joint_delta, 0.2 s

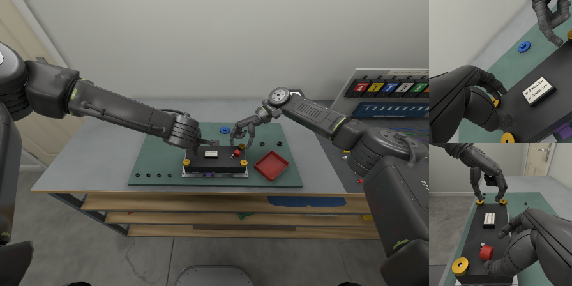R joints 75 33 -84 65 132 -76 -34, 517 -90 115, -60 22 -77, 35 94 0, 28, tips 13 11 104, 13 65 105, 5 36 62, -8 34 55, -18 33 50. L joints 113 26 -126 119 54 -62 106, 494 62 121, 0 0 -100, -100 1 0, 33, tips 13 -17 105, 20 -62 105, 5 -62 105, -8 -34 56, -18 -33 50. Torso joints 744. Base. Head 0 49. Camera 133 0 561, 66 0 -75, 0 -100 0

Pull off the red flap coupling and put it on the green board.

R495490504476511484499496t500503500i500498500m500500500r500500499l500500500 L500500500500500500500501t500501499i500500501m500500500r500500500l500500500 B500500500 E500500
